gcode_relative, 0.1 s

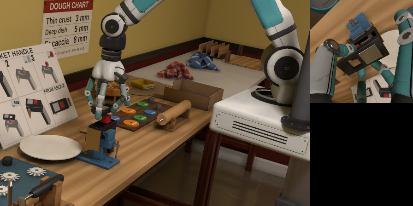R 509 217 178, 0 0 -100, 99 12 0, 40, tips 0 -28 146, 89 -29 145, 16 23 146, -16 23 146, -90 -29 145. Base. Camera -301 1357 640, 47 -83 -29, -84 -52 14

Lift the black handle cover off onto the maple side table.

G91 G1 X-2.9 Y-18.4 Z2.3 A0.0 B0.0 C0.0 S24.8
M100 (thumb) 0.0 -2.6 2.0
M100 (middle) 1.6 2.0 1.5
M100 (ring) -1.5 1.5 1.5
